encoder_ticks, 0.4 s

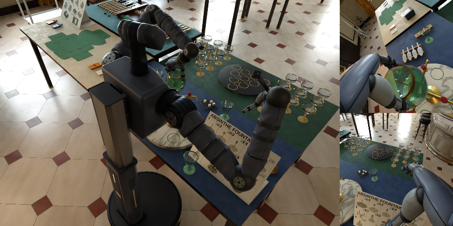R joints -2 69 60 119 107 -104 38, 329 -391 521, 0 50 -87, 100 0 0, 96, tips 15 -33 110, 21 126 110, 4 127 111, -13 127 107, -30 122 87. L joints 119 12 -99 116 121 -112 -168, 343 79 409, 1 0 -100, 4 -100 0, 87, tips 12 4 124, 24 -98 126, 6 -98 125, -10 -43 56, -22 -42 51. Torso joints 777. Base. Camera -445 -698 1193, 50 52 -70, 73 -68 2
2020,2831,2735,3407,3270,864,2475,96,15,-33,110,21,126,110,4,127,111,-13,127,107,-30,122,87,3398,2189,920,3371,3427,769,132,87,12,4,124,24,-98,126,6,-98,125,-10,-43,56,-22,-42,51,777,0,0,2048

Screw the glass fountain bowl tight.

2020,2833,2734,3408,3271,864,2477,96,15,-33,109,21,126,109,4,126,112,-13,128,107,-30,122,87,3403,2203,872,3293,3554,810,330,93,14,8,124,24,-101,126,6,-103,125,-11,-42,57,-22,-42,51,776,0,0,2048
